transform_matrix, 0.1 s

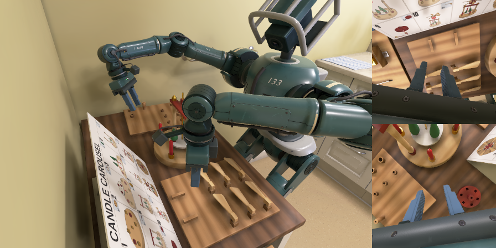R 560 -201 979, -29 22 -93, 62 79 0, 38. L 512 231 982, 0 0 -100, -47 -88 0, 28. Base. Camera 699 553 1388, -37 -75 -55, -90 43 2
right matrix: -0.734 0.616 -0.286 0.560 0.575 0.788 0.222 -0.201 0.362 -0.002 -0.932 0.979; gripper: 0.038
left matrix: 0.882 -0.471 0.002 0.512 -0.471 -0.882 0.002 0.231 0.001 -0.003 -1.000 0.982; gripper: 0.028
base: 0.000 0.000 0.000

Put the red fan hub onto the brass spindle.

right matrix: -0.823 0.523 -0.222 0.583 0.504 0.852 0.138 -0.193 0.261 0.002 -0.965 0.961
left matrix: 0.882 -0.471 0.002 0.512 -0.471 -0.882 0.001 0.231 0.001 -0.002 -1.000 0.982
